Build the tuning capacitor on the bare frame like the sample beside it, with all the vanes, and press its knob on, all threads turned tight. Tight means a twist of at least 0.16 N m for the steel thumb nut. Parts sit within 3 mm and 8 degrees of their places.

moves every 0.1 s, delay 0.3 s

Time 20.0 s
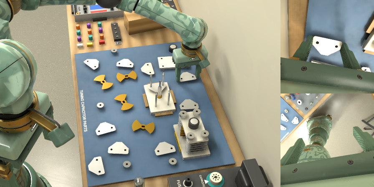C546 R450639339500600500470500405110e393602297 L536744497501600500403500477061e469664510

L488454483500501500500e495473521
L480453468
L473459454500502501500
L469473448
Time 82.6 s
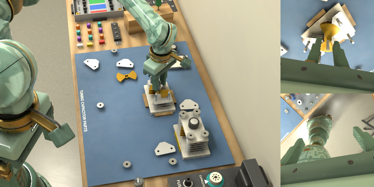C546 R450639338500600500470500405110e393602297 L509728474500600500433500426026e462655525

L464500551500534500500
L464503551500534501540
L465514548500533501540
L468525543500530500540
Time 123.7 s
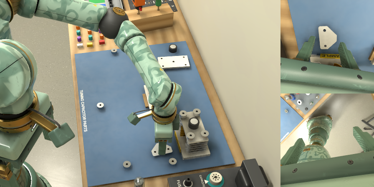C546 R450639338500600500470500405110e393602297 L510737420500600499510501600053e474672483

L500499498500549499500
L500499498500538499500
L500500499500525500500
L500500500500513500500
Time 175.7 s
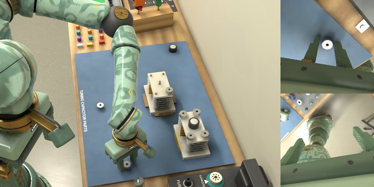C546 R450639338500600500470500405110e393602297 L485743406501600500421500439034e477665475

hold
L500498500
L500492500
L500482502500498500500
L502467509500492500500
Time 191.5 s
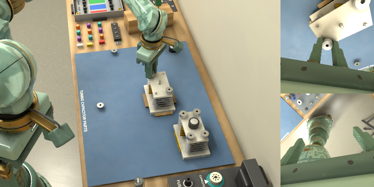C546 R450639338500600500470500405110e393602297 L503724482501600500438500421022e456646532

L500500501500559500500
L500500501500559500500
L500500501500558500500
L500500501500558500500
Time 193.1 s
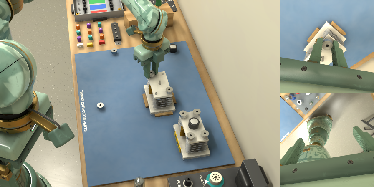C546 R450639338500600500470500405110e393602297 L503724483500600500582500557022e455650533

L499499500500447500500
L499500500500442500500
L500500500500442500500e502496499
L500499500500442500500
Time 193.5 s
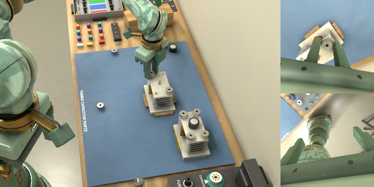C546 R450639339500600500470500405110e393602297 L503724483501600500555500583029e455650533

L500499500500441500500
L499500500500441500500
L500500500500442500500
L500499500500442500500
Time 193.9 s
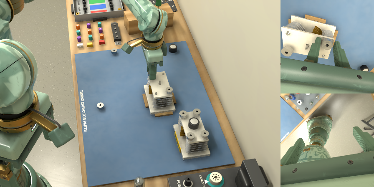C546 R450639338500600500470500405110e393602297 L503724483501600500470500595029e455649533

L500499500500441500500e502494499
L499500500500441500500
L499500500500442500500
L500499500500442501500
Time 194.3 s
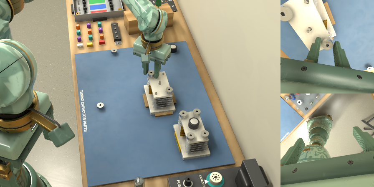C546 R450639339500600500470500405110e393602297 L503724483501600500407501536029e455648533

L500499500500441500500
L500500500500442500500
L499500500500442500500
L499500500500442500500
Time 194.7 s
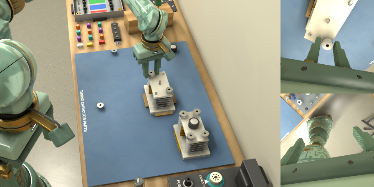C546 R450639339500600500470500405110e393602297 L504724483500600500414500449029e456647532

L500499500500441500500e501496499
L500499500500441500500
L500499500500442500500
L499500501500442500500
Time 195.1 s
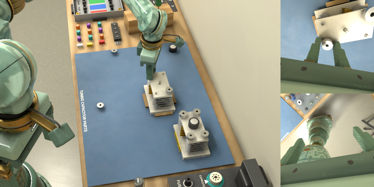C546 R450639339500600500470500405110e393602297 L503724483500600500486500401029e456646532

L499500500500444500500e501494500
L499500500500454500500
L500499500500469500488
L500499500500495500500
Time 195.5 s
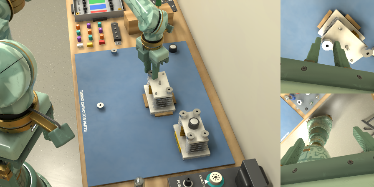C546 R450639339500600500470500405110e393601297 L503724483500600500568500426029e456645532

L500499500500520499500
L500499500500540500500
L500499500500553500493
L500499500500557500504
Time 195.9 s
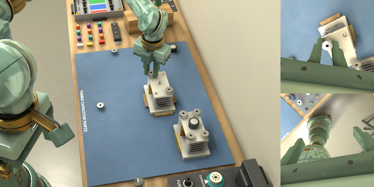C546 R450639339500600500470500405110e393602297 L503724483500600500585500448022e457644532

L500499500500558500500
L499500500500559500500
L499500500500558500500
L499500500500558500500e500499500
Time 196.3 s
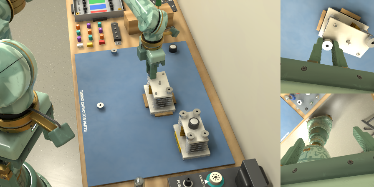C546 R450639339500600500470500405110e393602297 L503724483500600500523500403021e456645532

L500500500500559500500
L500500501500558500500
L500500501500558500500
L500500501500559500500
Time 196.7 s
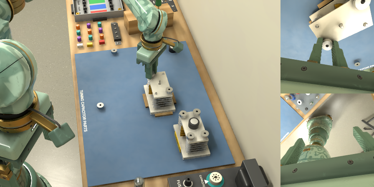C546 R450639339500600500470500405110e393602297 L503724482501600500438500422021e456646532

L500500501500559500500
L500500501500558500500
L500500501500558500500e501500499
L500500501500558500500
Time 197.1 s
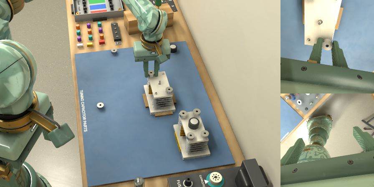C546 R450639338500600500470500405110e393602297 L503724482501600500400501500021e455647533

L500500501500558500500
L500500501500558500500
L500500501500559499500
L500500501500559499500
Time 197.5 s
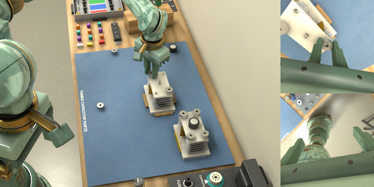C546 R450639338500600500470500405110e393602297 L503725482500600499437500577021e455648533

L500500500500559500500
L500500500500558500500e501500499
L500500500500556500500
L500500500500546500500
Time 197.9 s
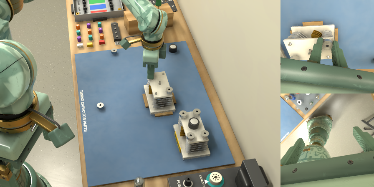C546 R450639338500600500470500405110e393602297 L503725483500600500510500600021e455650533

L500500500500533500500
L500500500500518500500
hold
hold
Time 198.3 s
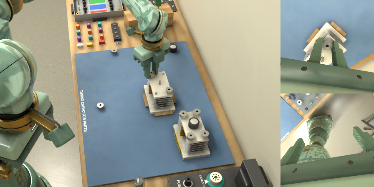C546 R450639339500600500470500405110e393602297 L503725483500600500583500556021e455650533

L500500500500488500510
L500500500500475500507
L500499500500461500500
L500499500500450499500
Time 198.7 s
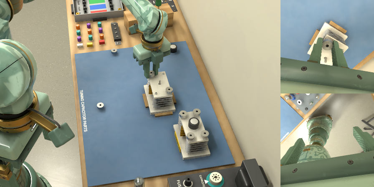C546 R450639339500600500470500405110e393602297 L503725483500600500587500550024e455650533

L499499500500446499500e501495500
L499500500500446500500
L500500500500446500500
L500500500500445500500
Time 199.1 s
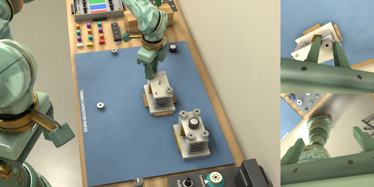C546 R450639339500600500470500405110e393602297 L504725483500600500549500587028e455650533

L500499500500445500500
L499499500500445500500
L499500500500446500500
L500500500500446500500e502495499
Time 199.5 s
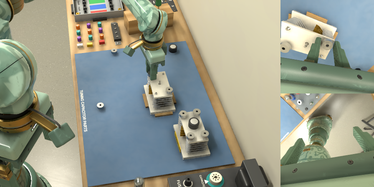C546 R450639339500600500470500405110e393602297 L503725483501600500458500591028e455649533

L500499500500445500500
L500499500500445500500
L499500501500446500500
L499500500500446500500
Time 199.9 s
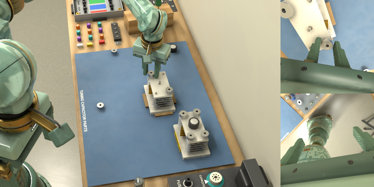C546 R450639339500600500470500405110e393602297 L504725483501600500404501529028e455648533

L500500500500445500500
L500500500500445500500
L500499500500445500500e502494499
L499499500499445500500
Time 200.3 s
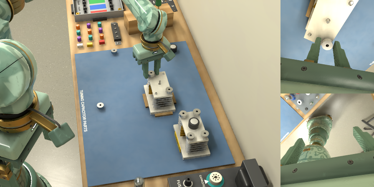C546 R450639339500600500470500405110e393602297 L503725483501600500414501449028e456647532

L499499500499446500500
L500500501500446500500
L500500500500445500500
L500499500500447500500
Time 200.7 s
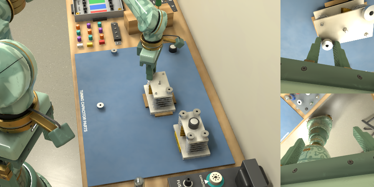C546 R450639338500600500470500405110e393602297 L503725483501600500481500402028e456645532

L499499500500457500500
L499500500500471500472
L500500500500496500500
L500499500500520500500
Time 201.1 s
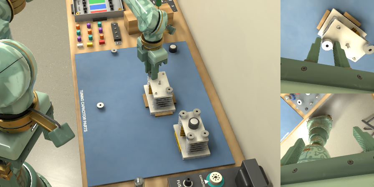C546 R450639339500600500470500405110e393602297 L504725483501600500557500418028e456645532

L500499500500540500500
L500499500500553500500e500499500
L500499500500558500500
L500499500500559500500
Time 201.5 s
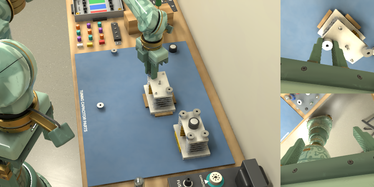C546 R450639339500600500470500405110e393602297 L503725483501600500552500415021e456645532

L500499500500558500500
L500500500500558500500
L500500500500559500500
L500500500500559500500
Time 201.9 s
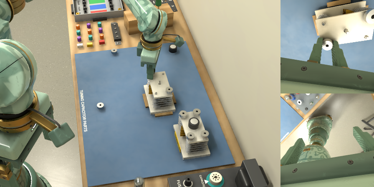C546 R450639339500600500470500405110e393602297 L503725483501600500467500406021e456646532

L500500500500558500500e500499500
L500500500500559500500
L500500500500558500500
L500500500500558500500
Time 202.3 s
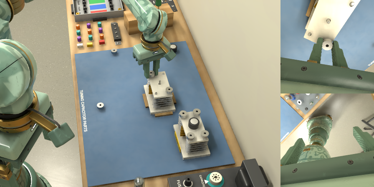C546 R450639339500600500470500405110e393602297 L503725483501600500410500456021e455647533

L500500500500558500500
L500500500500558500500
L500500500500558500500
L500500500500557500500e500499500
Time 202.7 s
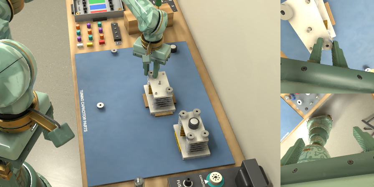C546 R450639339500600500470500405110e393602297 L503725483500600500415500553021e455648533

L500500500500547500500
L500500500500533500500
L500500500500518500500
hold
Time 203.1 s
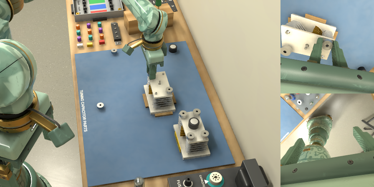C546 R450639339500600500470500405110e393602297 L503725483500600500484500599021e455649533

hold
L500500500500506500500
L500500500500513500500
L500500500500519500500
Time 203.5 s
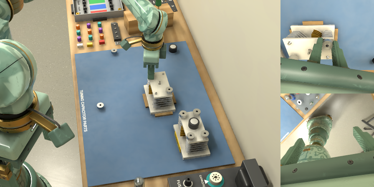C546 R450639339500600500470500405110e393602297 L503725483500600500507500600021e455649533

L500500500500523500500
L500500500500521500500
L500499500500516500500
L500499500500509500500
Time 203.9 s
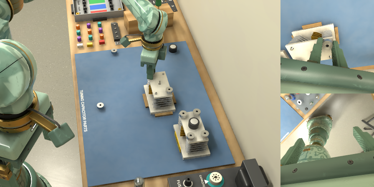C546 R450639339500600500470500405110e393602297 L503725483500600500528500596021e455649533

hold
hold
L500499500500501500510
hold
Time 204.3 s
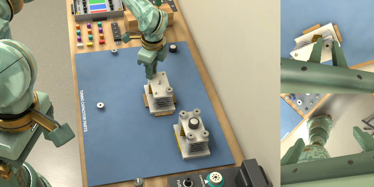C546 R450639339500600500470500405110e393602297 L503725483500600500546500589021e455650533

hold
L499500500
L499499500
L499494501
L498488503500498500500
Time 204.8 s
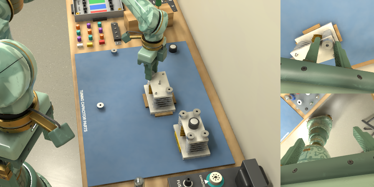C546 R450639339500600500470500405110e393602297 L504725483500600500546500589031e455650533

L493486511500493500500
L485487522500487500500
L476492535500480500500
L469497546500473500503
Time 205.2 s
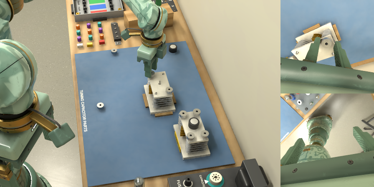C546 R450639338500600500470500405110e393602297 L503721484500600500544500590031e454649533

L465499552500470500500
L464501552500469501500
L465509552500469501500
L466519551500470500500e457492512
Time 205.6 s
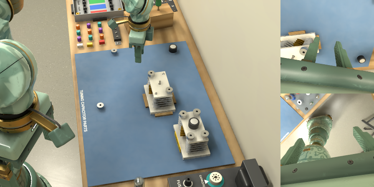C546 R450639339500600500470500405110e393602297 L492719501501600500511500599034e440645544

L469530547500472500500
L472537541500476500500
L481530528500485501500
L491518514501492500500
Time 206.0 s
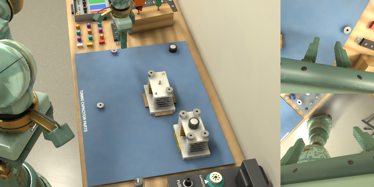C546 R450639338500600500470500405110e393602297 L476725523501600499465501594034e419639552

L497508505501497500500
hold
hold
L499503500
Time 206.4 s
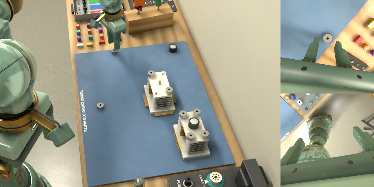C546 R450639339500600500470500405110e393602297 L470736534500600500446500584034e414638552

L499507500
L500512500
L500515500
L500513500
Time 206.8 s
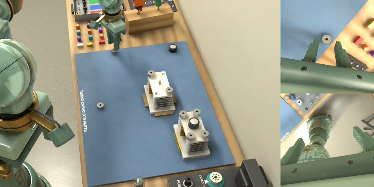C546 R450639339500600500470500405110e393601297 L469738534500600500446500584034e414638552

L500509500
hold
L499501500500500500465
hold
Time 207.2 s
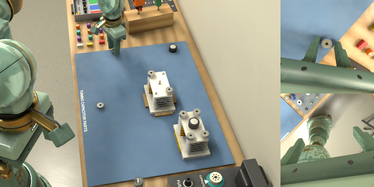C546 R450639339500600500470500405110e393602297 L470743534500600500446500584034e418640552

hold
hold
L500498500
L500491500
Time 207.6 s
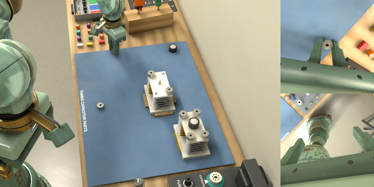C546 R450639339500600500470500405110e393601297 L469744534500600500446500584021e419640552

L500482499500499500500
L503467494500492500500e482496503
L506455489500482500500e483495502
L511453480500468500500e492493501
L516459472500456500500e506498499
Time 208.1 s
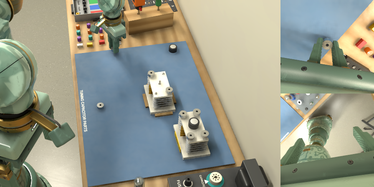C546 R450639339500600500470500405110e393602297 L469740534500600500446500584021e417639552

L519474468500450501500
L519488466499447501500
L519496466500446500500
L519498466500446500500
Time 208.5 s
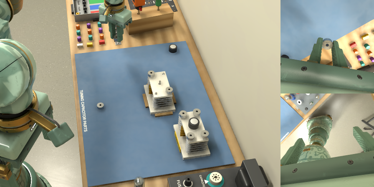C546 R450639339500600500470500405110e393602297 L473723528501600500419501559021e413637552

L519499466500446499500
L519500466500446500500
L519500466499446500500
L520500466499446499500
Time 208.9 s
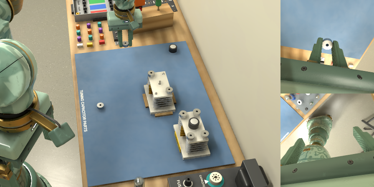C546 R450639339500600500470500405110e393602297 L483718511500600500404500473021e426640550

L519500467500446499500e531507483
L519499467500446500500
L519499467500447500500
L518500467500447500500
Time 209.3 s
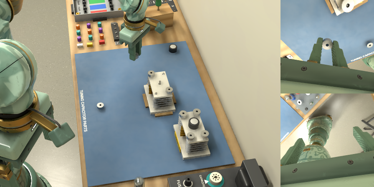C546 R450639339500600500470500405110e393602297 L490718498500600499446500416021e439646544

L519499467500446499500
L519499467500447499500
L516500470499452500500
L514500475499459500500
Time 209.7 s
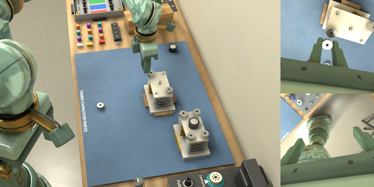C546 R450639339500600500470500405110e393602297 L500718481500600500534500406021e453648534

L509499484500473499500
L504499492500486499500
L501499498
L500499500500499500500
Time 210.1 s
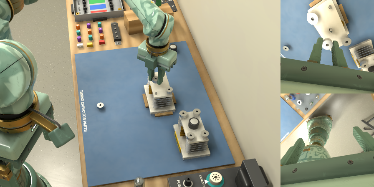C546 R450639338500600500470500405110e393602297 L507718469500600500585500447021e463650524

hold
L499500500
hold
L498501497
